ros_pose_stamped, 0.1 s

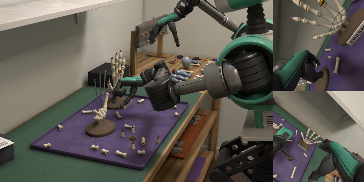R 461 -301 299, 0 0 -100, 100 0 0, 96, tips 15 -12 123, 21 106 124, 4 106 125, -13 107 122, -28 104 102. L 580 -73 82, 30 47 -83, -95 8 -30, 10, tips 15 -29 124, 15 -65 126, 6 -43 74, -10 -40 66, -21 -39 59. Base. Camera -6 1385 644, 31 -90 -31, -94 -34 3
right_pose: {position: {x: 0.4613, y: -0.3005, z: 0.2988}, orientation: {x: -0.707, y: -0.707, z: 0.000, w: 0.000}}
right_gripper: {position: 0.0960}
right_thumb: {thumb_x: 0.0150, thumb_y: -0.0120, thumb_z: 0.1231}
right_index: {index_x: 0.0211, index_y: 0.1057, index_z: 0.1242}
right_middle: {middle_x: 0.0040, middle_y: 0.1063, middle_z: 0.1253}
right_ring: {ring_x: -0.0125, ring_y: 0.1067, ring_z: 0.1216}
right_little: {little_x: -0.0281, little_y: 0.1044, little_z: 0.1022}
left_pose: {position: {x: 0.5799, y: -0.0729, z: 0.0823}, orientation: {x: -0.676, y: 0.678, z: 0.062, w: 0.283}}
left_gripper: {position: 0.0099}
left_thumb: {thumb_x: 0.0147, thumb_y: -0.0294, thumb_z: 0.1241}
left_index: {index_x: 0.0153, index_y: -0.0653, index_z: 0.1255}
left_middle: {middle_x: 0.0061, middle_y: -0.0434, middle_z: 0.0741}
left_ring: {ring_x: -0.0099, ring_y: -0.0400, ring_z: 0.0658}
left_little: {little_x: -0.0210, little_y: -0.0391, little_z: 0.0591}
base: {forward: 0.0000, left: 0.0000, turn_left: 0.000}

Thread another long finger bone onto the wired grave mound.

right_pose: {position: {x: 0.4612, y: -0.3004, z: 0.2987}, orientation: {x: -0.707, y: -0.707, z: 0.000, w: 0.000}}
left_pose: {position: {x: 0.5805, y: -0.0788, z: 0.0770}, orientation: {x: -0.733, y: 0.637, z: 0.047, w: 0.233}}
left_gripper: {position: 0.0102}
left_thumb: {thumb_x: 0.0148, thumb_y: -0.0299, thumb_z: 0.1242}
left_index: {index_x: 0.0152, index_y: -0.0650, index_z: 0.1255}
left_middle: {middle_x: 0.0065, middle_y: -0.0435, middle_z: 0.0747}
left_ring: {ring_x: -0.0100, ring_y: -0.0399, ring_z: 0.0657}
left_little: {little_x: -0.0213, little_y: -0.0391, little_z: 0.0586}
base: {forward: 0.0001, left: -0.0001, turn_left: 0.000}
